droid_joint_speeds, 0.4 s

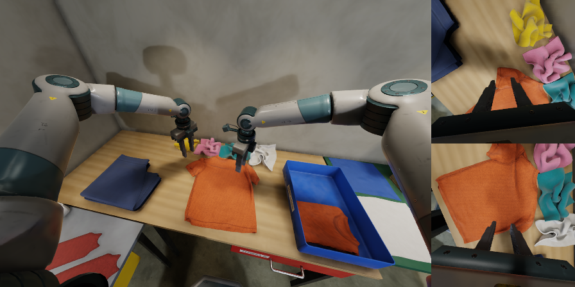R joints 102 16 -114 95 -80 68 9, 599 -29 149, 0 0 -100, 92 -40 0, 40. L joints 102 35 -121 89 -79 67 -70, 669 253 132, 1 0 -100, 88 -47 1, 44. Torso joints 742. Base. Camera 141 15 676, 75 12 -65, 16 -99 0

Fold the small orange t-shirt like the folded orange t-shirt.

[0.00, -0.31, -0.08, 0.19, -0.08, -0.16, 1.13, 0.69, -0.08, 0.03, 0.02, 0.00, -0.07, -0.03, -0.61, 0.66, -0.002, 0.000, 0.000, 0.000]
